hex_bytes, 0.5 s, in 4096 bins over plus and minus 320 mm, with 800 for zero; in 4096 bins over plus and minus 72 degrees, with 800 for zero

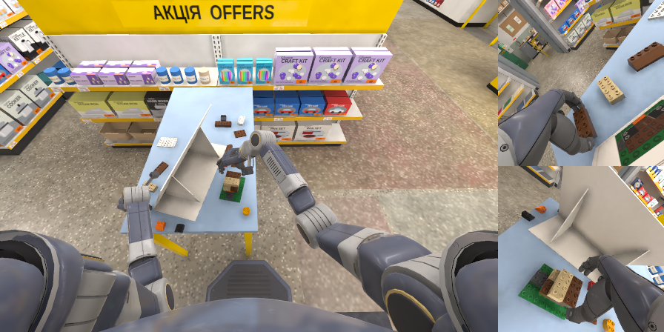R -68 654 409, 0 100 0, -98 0 19, 76, tips 15 1 124, 24 92 125, 6 92 125, -10 40 66, -21 39 59. L -455 732 292, 0 100 0, 93 0 -36, 58, tips 15 -10 124, 24 -83 125, 6 -83 125, -10 -40 64, -21 -39 58. Base. Head 0 56. Camera 1514, 0 83 56, 100 0 0

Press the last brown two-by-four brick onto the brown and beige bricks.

8007FF71A8008008003708008008008008008008008008008008008008008008008468435FE8047FF91D8EA8017DD7F18028217FB80381D7FA8018007EC8007F87EF800800800800800
